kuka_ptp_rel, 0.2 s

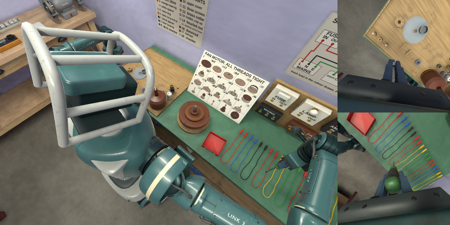R joints 118 83 -111 92 -86 97 -54, 401 -508 272, 0 0 -100, 89 -46 0, 29. L joints 65 92 -68 95 -89 87 35, 362 541 201, 0 -1 -100, 52 -85 0, 8. Torso joints 448. Base. Camera -10 -288 928, 36 37 -85, 67 -74 -3

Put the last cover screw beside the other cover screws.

R: GRIP(0.4)
L: PTP_REL {A1 -3.79, A2 -0.42, A3 -3.02, A4 -5.10, A5 0.10, A6 -6.54, A7 -9.10}
L: GRIP(5.4)
